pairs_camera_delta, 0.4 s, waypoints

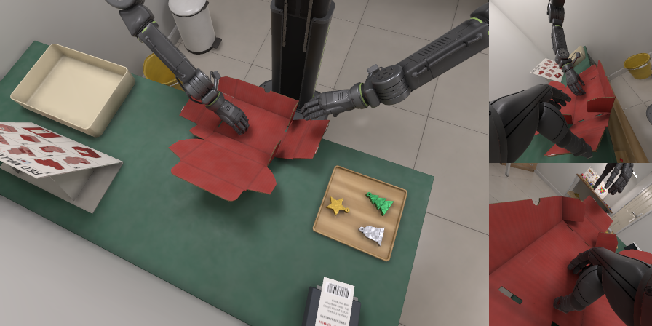R -28 -138 971, 8 35 93, 88 41 -23, 53, tips 13 7 105, 18 72 106, 4 72 105, -10 72 102, -23 74 92. L 218 -147 815, -16 32 93, 98 12 13, 80, tips 13 7 104, 18 -86 105, 3 -86 105, -10 -85 102, -24 -85 88. Base. Camera 869, -9 -35 -93

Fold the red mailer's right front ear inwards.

R: position x=+0 y=+2 z=+8 rotation rx=+0.9 ry=-1.1 rz=+0.2 grip=+6 thumb thumb_x=+0 thumb_y=+1 thumb_z=+0 index index_x=+0 index_y=+0 index_z=+0 middle middle_x=-1 middle_y=+11 middle_z=+2 ring ring_x=+0 ring_y=+0 ring_z=+0 little little_x=+0 little_y=+0 little_z=+0 | L: position x=-67 y=-49 z=+39 rotation rx=-2.8 ry=-7.3 rz=-12.7 grip=+1 thumb thumb_x=+0 thumb_y=+4 thumb_z=-1 index index_x=+0 index_y=-4 index_z=-1 middle middle_x=+0 middle_y=-4 middle_z=+0 ring ring_x=+0 ring_y=-5 ring_z=+0 little little_x=+0 little_y=-3 little_z=-1 | base forward=+0 left=+0 turn_left=+0.0
